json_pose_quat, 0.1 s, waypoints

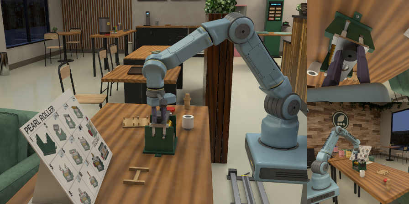R 561 215 145, -1 0 -100, 79 61 -1, 27. Base. Camera 399 1388 547, 14 -95 -27, -99 -14 0
{"arm": {"position": [0.561, 0.215, 0.145], "rotation": [0.004, -0.442, -0.897, 0.002], "gripper": 0.027}, "base": [0.000, 0.000, 0.000]}

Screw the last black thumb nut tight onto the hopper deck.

{"arm": {"position": [0.565, 0.204, 0.143], "rotation": [0.001, -0.726, -0.688, 0.009], "gripper": 0.000}}
